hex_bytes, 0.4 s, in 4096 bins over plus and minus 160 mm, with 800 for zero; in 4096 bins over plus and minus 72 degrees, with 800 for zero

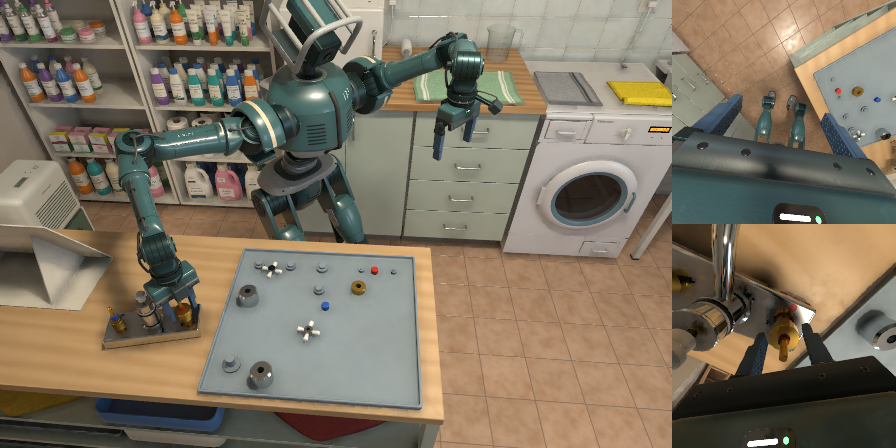R -396 908 691, 0 100 0, 71 0 70, 49. L 282 645 991, 0 100 0, -75 0 -66, 110. Base. Camera 1837, -1 68 74, 100 2 0

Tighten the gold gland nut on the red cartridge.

8008008008027FF2F08E3800800800800800800000800800800
